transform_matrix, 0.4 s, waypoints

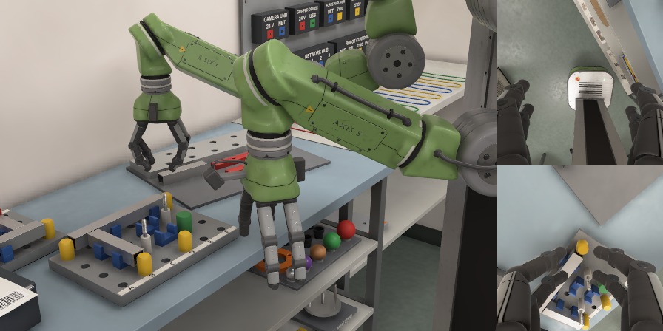R 465 -346 127, 0 1 -100, -95 31 0, 34, tips 18 -25 147, 18 26 147, -18 25 146, -18 -25 146. L 373 109 154, 0 0 -100, 0 -100 0, 126, tips 18 74 147, 18 -74 147, -18 -74 147, -18 74 147. Base. Camera 603 868 606, -24 -90 -38, -96 26 -2
right matrix: -0.309 -0.951 0.004 0.465 -0.951 0.309 0.010 -0.346 -0.010 -0.001 -1.000 0.127; gripper: 0.034; thumb: 0.018 -0.025 0.147; index: 0.018 0.026 0.147; middle: -0.018 0.025 0.146; ring: -0.018 -0.025 0.146
left matrix: 1.000 0.000 -0.002 0.373 0.000 -1.000 0.000 0.109 -0.002 0.000 -1.000 0.154; gripper: 0.126; thumb: 0.018 0.074 0.147; index: 0.018 -0.074 0.147; middle: -0.018 -0.074 0.147; ring: -0.018 0.074 0.147
base: 0.000 0.000 0.000

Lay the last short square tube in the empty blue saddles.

right matrix: -0.682 -0.732 0.001 0.419 -0.732 0.682 0.001 -0.444 -0.001 0.000 -1.000 0.119; gripper: 0.035; index: 0.018 0.025 0.147; middle: -0.018 0.025 0.147; ring: -0.018 -0.026 0.146
left matrix: 1.000 0.000 -0.001 0.373 0.000 -1.000 0.000 0.109 -0.001 0.000 -1.000 0.154
